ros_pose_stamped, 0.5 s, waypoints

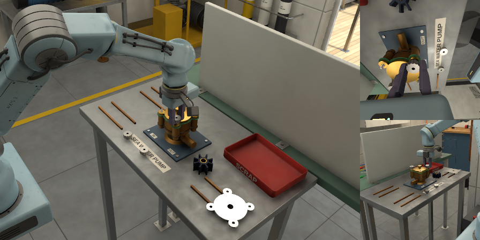R 536 -195 117, 0 0 -100, -100 -9 0, 25. Base. Camera 31 -811 717, 52 61 -60, 78 -63 4
pose: {position: {x: 0.5357, y: -0.1947, z: 0.1166}, orientation: {x: 0.739, y: -0.674, z: 0.001, w: 0.001}}
gripper: {position: 0.0249}
base: {forward: 0.0000, left: 0.0000, turn_left: 0.000}

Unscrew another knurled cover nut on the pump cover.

pose: {position: {x: 0.5376, y: -0.1988, z: 0.1186}, orientation: {x: 0.865, y: -0.503, z: 0.002, w: 0.001}}
gripper: {position: 0.0399}
